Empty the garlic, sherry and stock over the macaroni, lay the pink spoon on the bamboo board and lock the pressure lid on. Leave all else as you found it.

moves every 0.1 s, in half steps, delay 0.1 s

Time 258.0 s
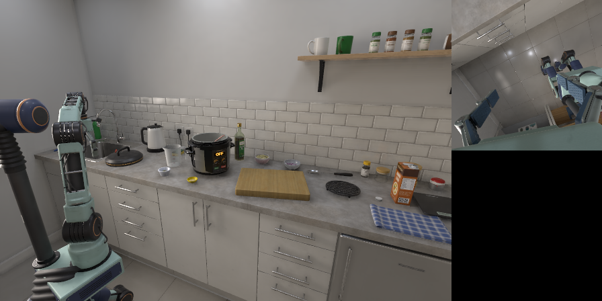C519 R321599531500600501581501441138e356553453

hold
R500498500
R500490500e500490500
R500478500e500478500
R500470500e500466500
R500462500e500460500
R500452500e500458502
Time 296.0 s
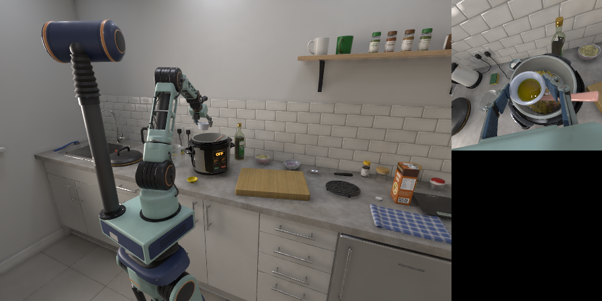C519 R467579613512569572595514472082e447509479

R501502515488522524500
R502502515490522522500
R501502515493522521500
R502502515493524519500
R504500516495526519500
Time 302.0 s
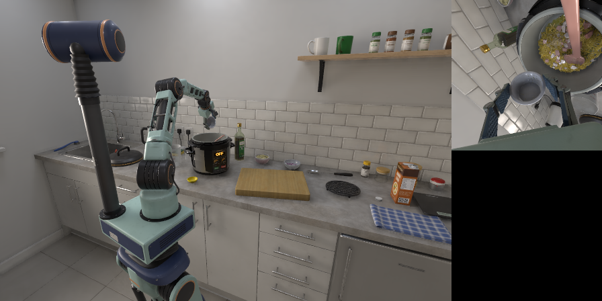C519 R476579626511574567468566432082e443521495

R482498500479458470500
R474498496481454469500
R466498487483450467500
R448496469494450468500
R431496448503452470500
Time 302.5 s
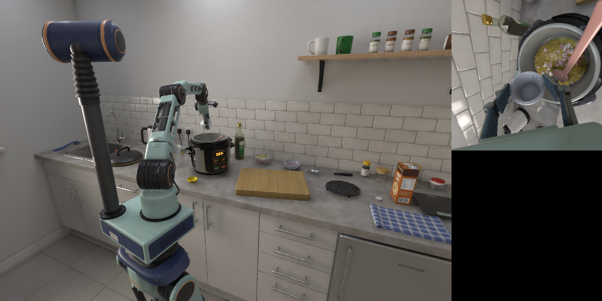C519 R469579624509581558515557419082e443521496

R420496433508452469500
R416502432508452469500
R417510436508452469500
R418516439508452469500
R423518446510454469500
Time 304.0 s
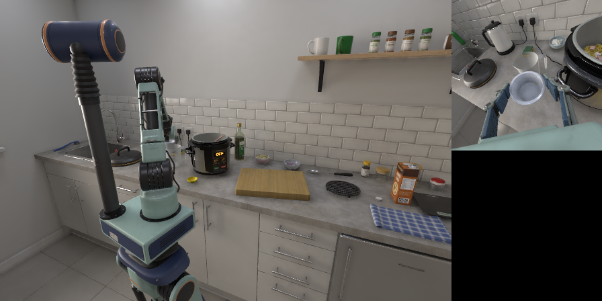C519 R406610600485558580598502517082e423512481

R458616512500492498500
R473620510500496502500
R482620506
R493606504e466570553
R498584501500500500500
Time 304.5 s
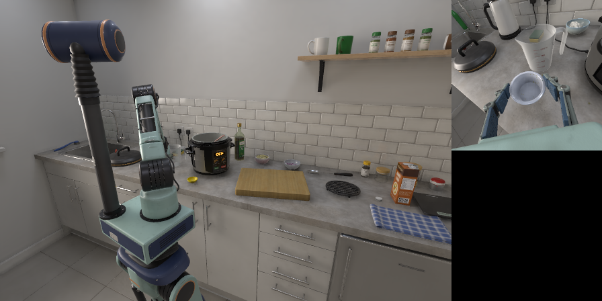C519 R397644603480557580597500524082e413530499

R498556500
R502538499
R502522500
R502512500
R502504500
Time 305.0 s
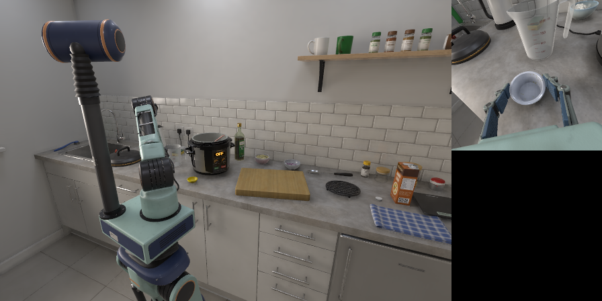C519 R397654603480557579597500524082e411538504

hold
hold
hold
R500502500500500500518
hold
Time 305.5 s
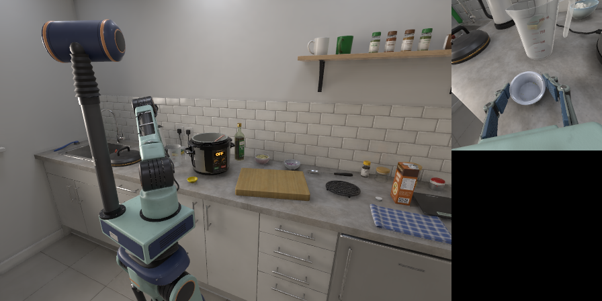C519 R397654603480557579597500524084e411538504

R500500500
hold
hold
hold
R500492498
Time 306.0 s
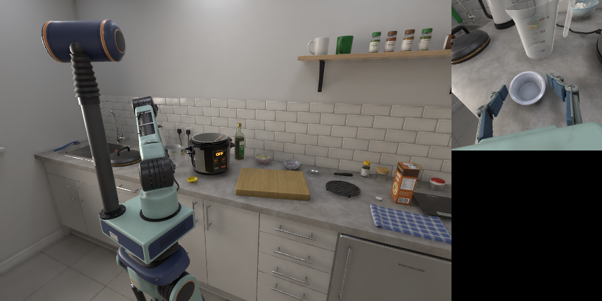C519 R397654603480557579597500524100e411538504

R502480492
R501460488
R502442482
R505426479
R508414477
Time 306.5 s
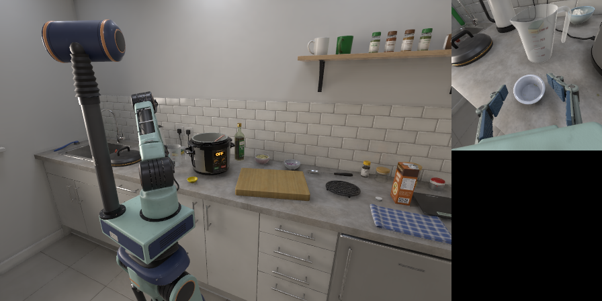C519 R398642599480557580597500524100e413527497

R505414479
R505428481
R503454488
R501480496
hold
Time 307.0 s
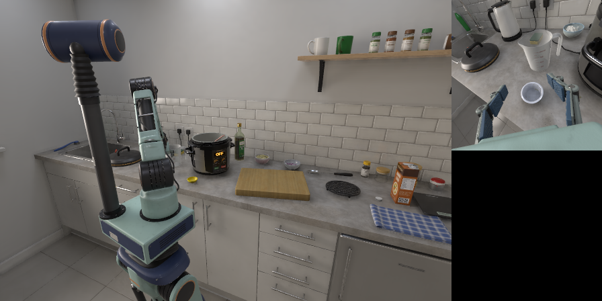C519 R399626595480557580597500524100e418516486

hold
hold
hold
hold
R508472500498502500500
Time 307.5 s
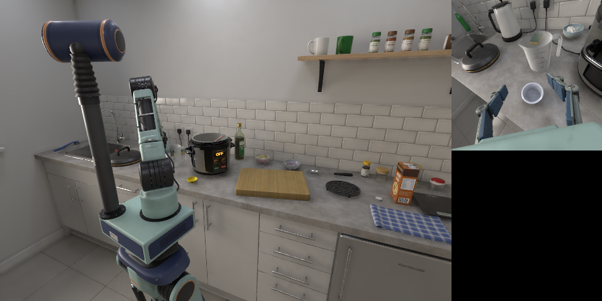C519 R399626595480557580597500524100e418516486

R520440503496504499500
R540410504494506499500
R561402505490510498500
R583406504490514498500
R600416502490516498500
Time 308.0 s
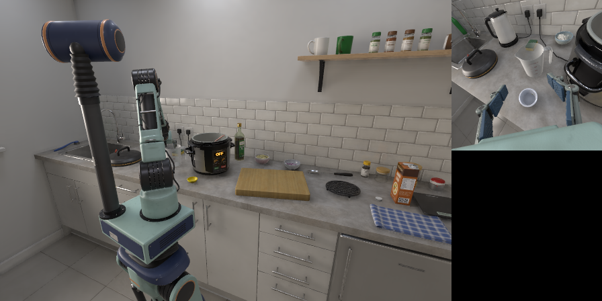C519 R409606596486562577598500517100e429506474

R612430499490518500500
R614440495490520500500
R618448490490522500500
R621452487490522500503
R625460479490522500503
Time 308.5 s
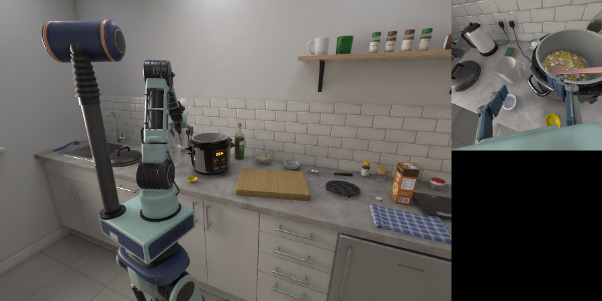C519 R444588594502570572600500497103e443501464

R624464475491522502500
R623468469491524502500
R622472464492524500500
R620476458490524500500
R619478451489524501500
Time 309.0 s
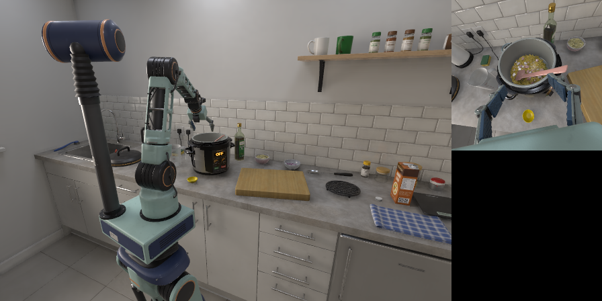C519 R474580586514575564597500478103e448500458

R619478445491524504500
R618482441491524504500
R613484435491526502500
R610488428491526502500
R606488423491526504500
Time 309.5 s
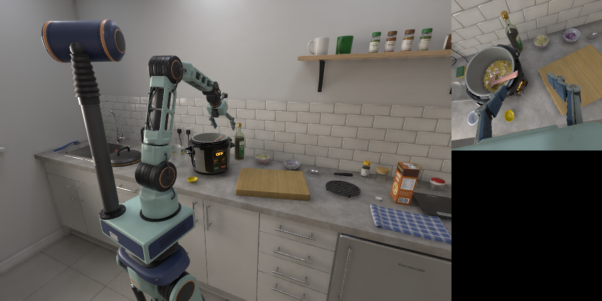C519 R505575569525581553590501456103e451499454

R605490419491526504500
R599492415491524504500
R594494412490524506500
R589496407490526506500
R587500400490528506500
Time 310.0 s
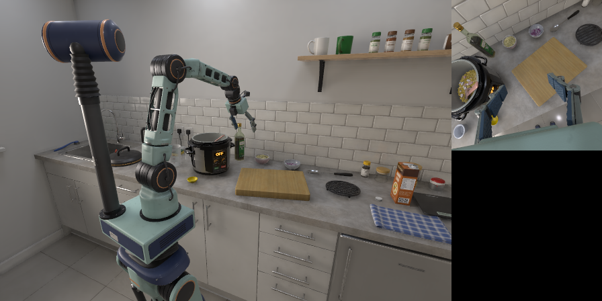C519 R535572543532587538576501434103e455499451

R579502396492526506500
R576502393492526508500
R569504389492526508500
R563510386492526508500
R556514384491526510500
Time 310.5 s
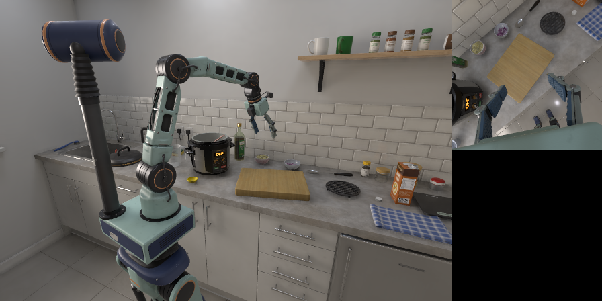C519 R553573516533591525559501419103e459499449

R550518389491526510500
R538522404493522511500
R524522430494516509500
R512514460
R505506487498504501500
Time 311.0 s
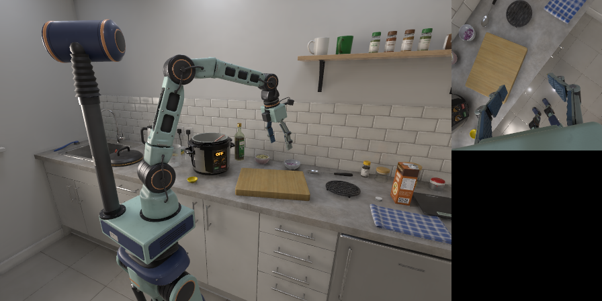C519 R564579490528595514543500410103e464500448

hold
hold
hold
hold
hold
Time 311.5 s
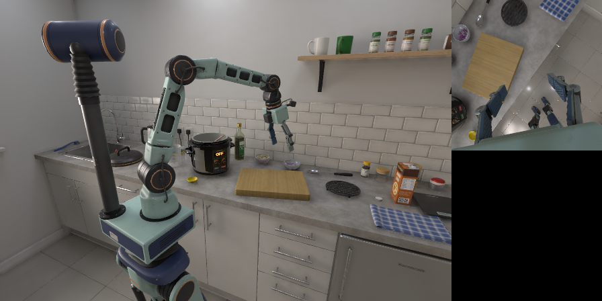C519 R564579490528595513542500409103e464500448

B501498500
B503495500
B505491500
B508487500
B510484500
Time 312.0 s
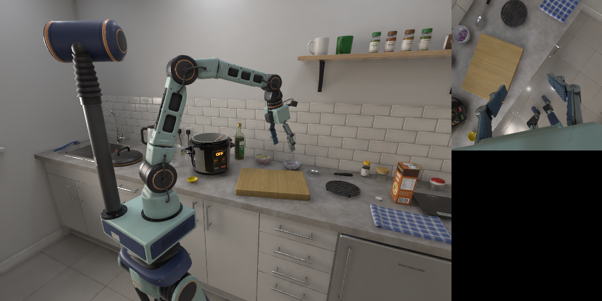C519 R567579490528595513542500409103e468500448

B511481500
B513478499
B515475499
B517472500
B518470500
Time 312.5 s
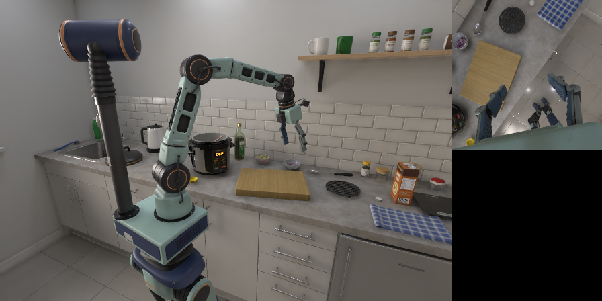C519 R582579489528595513542500409103e483500446

B519468500
B520466499
B521464499
B522463500
B523462500
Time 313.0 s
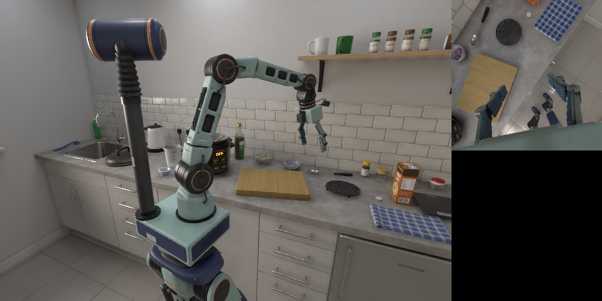C519 R602579487528595513542500409103e505500444

B523462499
B523461499
B523461500
B523461500
B522463499
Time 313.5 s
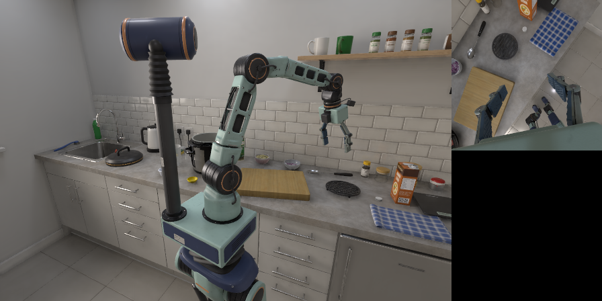C519 R629579484528595513541500409103e529500442

B521464499
B521465500
B520466500
B519469500
B517471499
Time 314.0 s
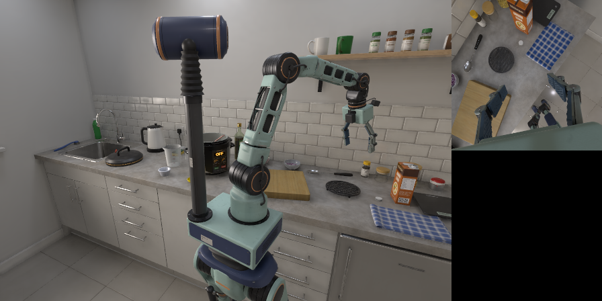C519 R651579482528595513541500409103e551500440

B516474499
B514476500
B513479500
B511482500
B509485500
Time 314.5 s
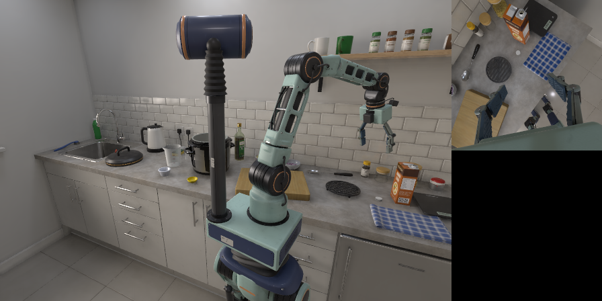C519 R665579481528595513541500409103e566500439

B506489500
B504493500
B502496500
hold
hold
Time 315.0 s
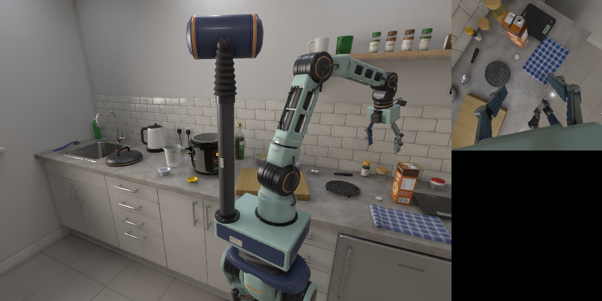C519 R670579481528595513541500409103e570500439

hold
hold
hold
hold
hold
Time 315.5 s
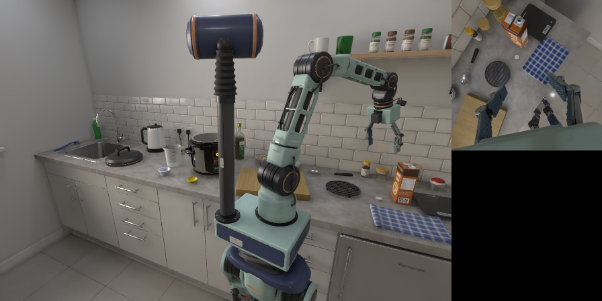C519 R670579480528595513541500409103e570500439

R503502503
R516518510498508493500
R534538521495518486508
R551558535491526479500
R565570545490532473518
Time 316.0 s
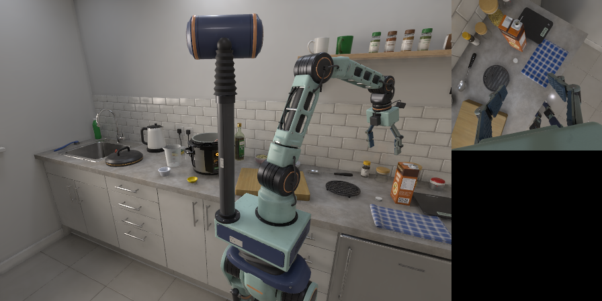C519 R677586485537593505530494405109e573503444

R572576549494534468500
R570576548494534466510
R570576550497534462500
R569574554499532461512
R568574552502528459500
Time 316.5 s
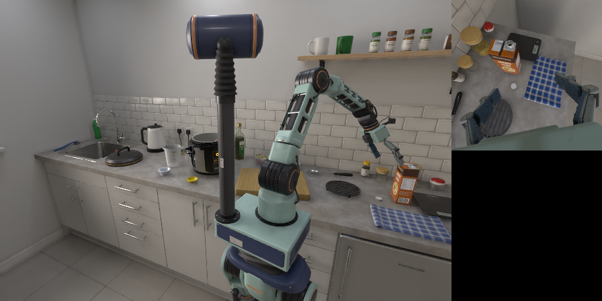C519 R695607498562577486495486401136e580518472

R569572552502526457500
R569570554504524458500
R567570556507522456500
R554558546505518462500
R538544536503512470500
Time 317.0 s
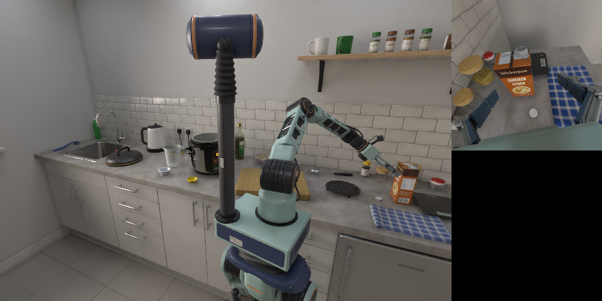C519 R711624511579555473471495405138e582555500

R520522517502504482500
R507508506
hold
hold
hold
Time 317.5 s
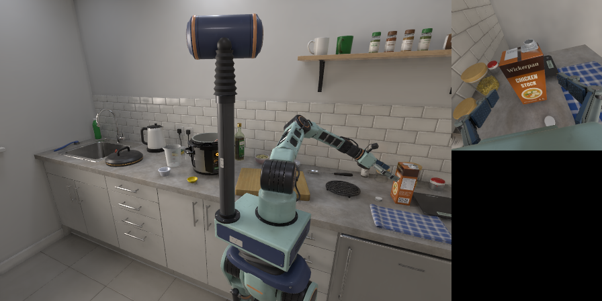C519 R715629515583547471467500406138e582563502

hold
R510508494500502500500
R521516491
R534528486500502500500
R539530483500502500500
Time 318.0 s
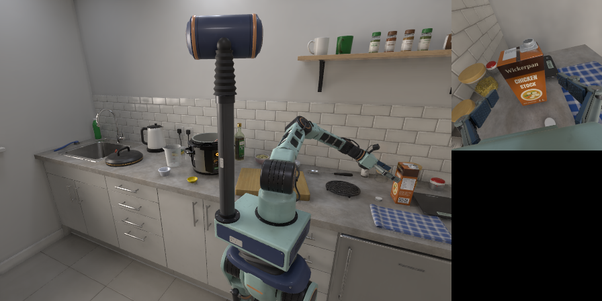C519 R719632513583547470466500406138e586567501

R535528484500502500500
R526520488500502500500
R512512493
hold
hold
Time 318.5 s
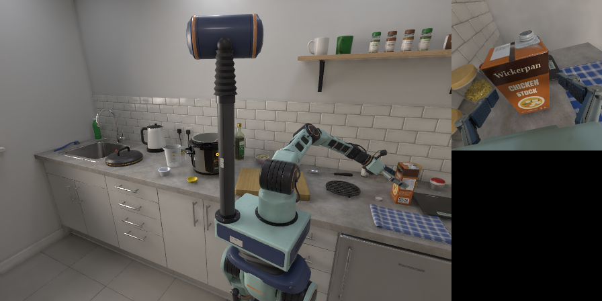C519 R725637510582547468464499407138e592572499

hold
hold
hold
R504500499
R511502497
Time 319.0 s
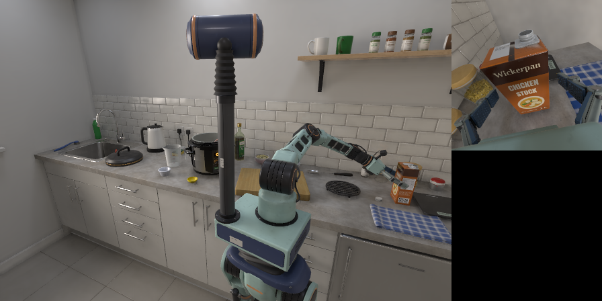C519 R725636510583547468464500407138e592572499

R516506494502502500500
R518508492
R516506494
R512504495
R507500498
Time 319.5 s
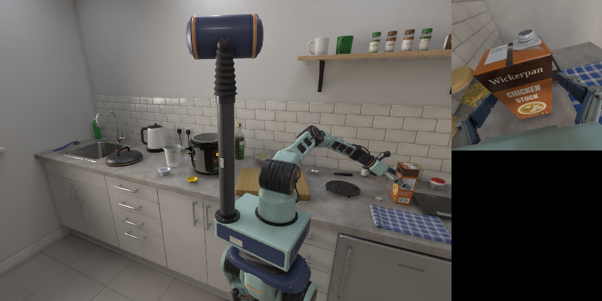C519 R729638508582547468464500407138e596575496

hold
hold
R500500500500500500460
R500500500500500500460
R500500500500500500460
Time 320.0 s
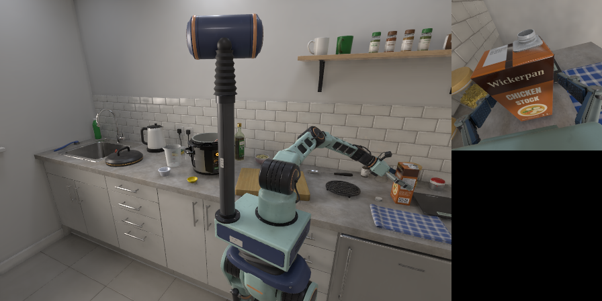C519 R730638508582547468464500407135e597575496

R500500500498500500460
R500500500498500500460
R500500500500500500472
hold
hold
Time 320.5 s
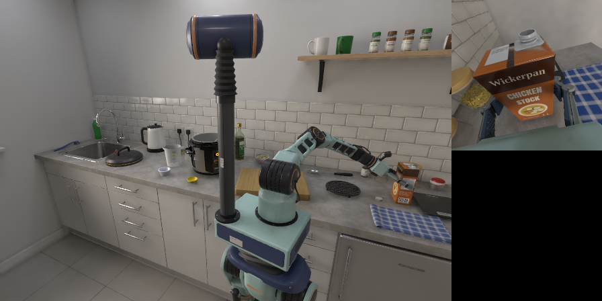C519 R730638508582547468464500407091e597575496

hold
R500490498
R500478498
R500458500
R500436502
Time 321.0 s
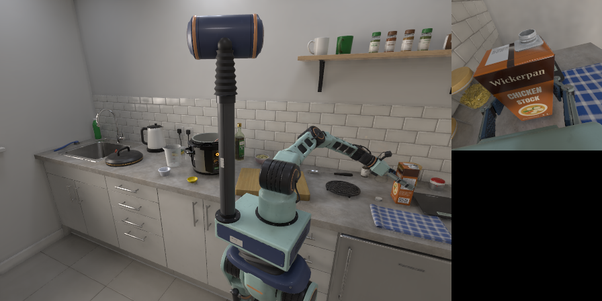C519 R730636508582547467463499407090e596573496

R497426503
R498428501
R498440501
R498454500
R498474500
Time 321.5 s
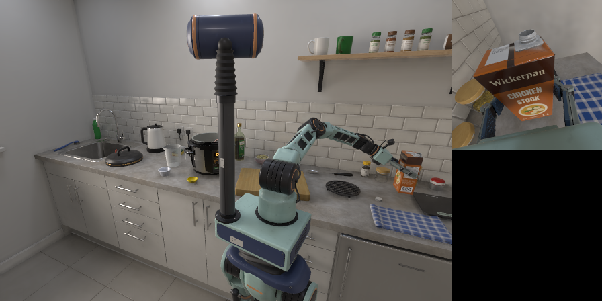C519 R730620508582547468463500407090e595563494

hold
hold
R498494501
hold
hold
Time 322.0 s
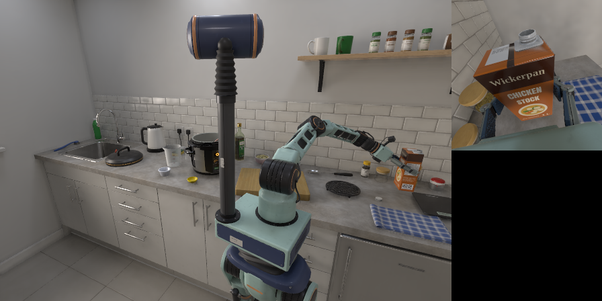C519 R730618508582547468463500407090e595563494

R498494500
R496492499
hold
hold
hold
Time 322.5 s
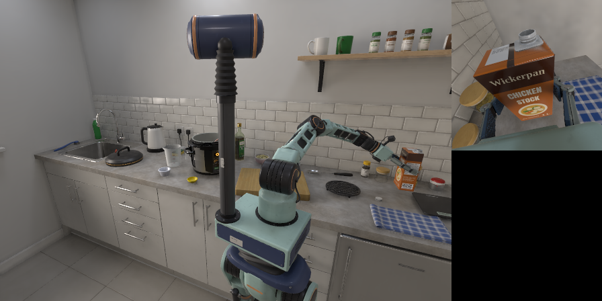C519 R729618508582547468463500407090e595562495

hold
hold
R494474507
R490450516500498500500
R484426533500496500500
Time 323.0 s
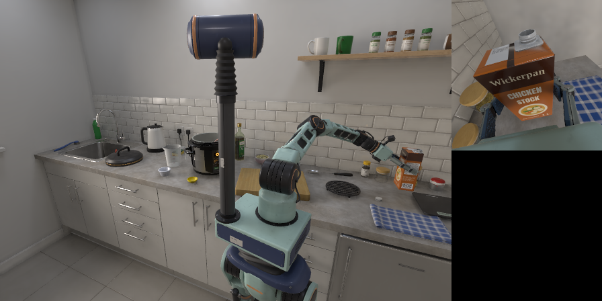C519 R729615509582547468464500407090e594560494

R477418544500494500500
R469422558500490498500
R463430567500488498500
R457440572500488500500
R457448572500488500500
